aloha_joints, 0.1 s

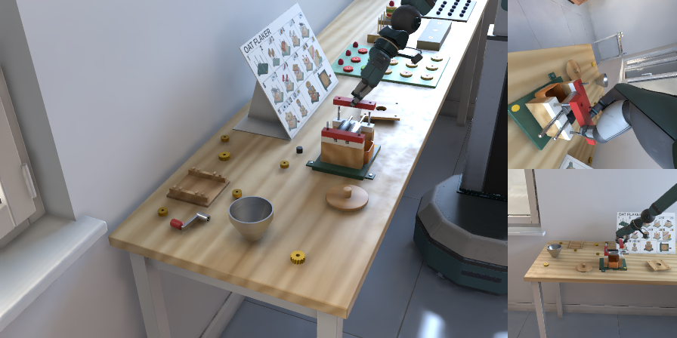R joints 33 60 77 -4 -44, 662 -411 159, 1 -51 -86, 100 0 1, 8, tips 16 31 124, 16 63 126, 7 45 63. Torso joints 756. Base. Camera 2019 -87 849, -76 -35 -54, -39 92 -5
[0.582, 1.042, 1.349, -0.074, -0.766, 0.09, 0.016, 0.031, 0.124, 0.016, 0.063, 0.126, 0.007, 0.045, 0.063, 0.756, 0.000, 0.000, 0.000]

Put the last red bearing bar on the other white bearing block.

[0.583, 1.052, 1.343, -0.078, -0.766, 0.00, 0.017, 0.042, 0.121, 0.017, 0.051, 0.122, 0.007, 0.044, 0.064, 0.756, 0.000, 0.000, 0.001]
